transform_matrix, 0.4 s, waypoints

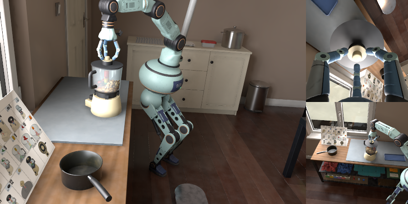R -60 -652 328, 0 -1 -100, 83 -55 1, 50, tips 0 -33 147, 29 17 146, -28 16 146. Base. Camera 926 -1697 694, -50 77 -39, 82 57 9
matrix: 0.552 0.834 0.003 -0.060 0.834 -0.551 -0.009 -0.652 -0.006 0.008 -1.000 0.328; gripper: 0.050; thumb: 0.000 -0.033 0.147; index: 0.029 0.017 0.146; middle: -0.028 0.016 0.146
base: 0.000 0.000 0.000

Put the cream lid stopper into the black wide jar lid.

matrix: 0.552 0.834 0.003 -0.059 0.834 -0.552 -0.010 -0.628 -0.007 0.008 -1.000 0.364; middle: -0.029 0.016 0.146
